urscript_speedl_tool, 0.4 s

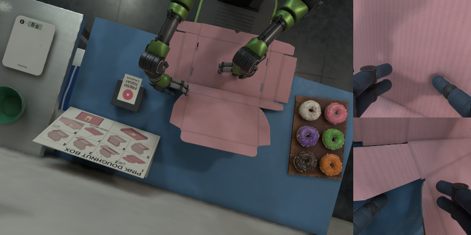R 12 1328 154, 68 63 -37, 70 -71 7, 63, tips 0 -41 145, 12 39 147, -12 40 147. L 226 1344 247, -40 92 6, 90 40 -19, 52, tips 0 35 146, 12 -34 146, -12 -34 146. Base. Camera 1377, 0 100 3, 100 0 0

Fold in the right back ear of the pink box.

speedl(in_tool([0.072, 0.045, -0.048, -0.05, 0.07, 0.06]), a=5) # right
rq_move(126) # right
set_thumb([0.000, 0.000, 0.000]) # right
set_index([0.000, 0.000, 0.000]) # right
set_middle([0.000, 0.000, 0.000]) # right
speedl(in_tool([0.000, 0.000, 0.000, 0.00, 0.00, 0.00]), a=5) # left
rq_move(118) # left
set_thumb([0.000, 0.002, -0.001]) # left
set_index([0.000, 0.000, 0.000]) # left
set_middle([0.000, 0.000, 0.000]) # left
set_base([0.000, 0.000, 0.000])
